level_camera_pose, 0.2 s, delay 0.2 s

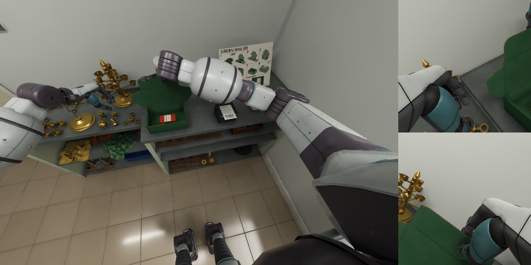R -183 416 616, -12 93 35, -31 -37 88, 1, tips 22 44 153, 30 67 155, 6 65 155. L -471 495 514, 26 95 18, 2 18 -98, 26, tips 22 -35 153, 30 -81 155, 6 -81 155. Base. Camera 693, 0 83 56, 100 0 0
R454604404488593535469463588001t500500500i500500500m500500500 L382624379526595518502518402026t500500500i500500500m500500500 B500500500

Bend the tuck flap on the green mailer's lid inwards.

R455606401479577560474436573000t501513496i499490496m500495498 L382624379525595518502518402026m500499500
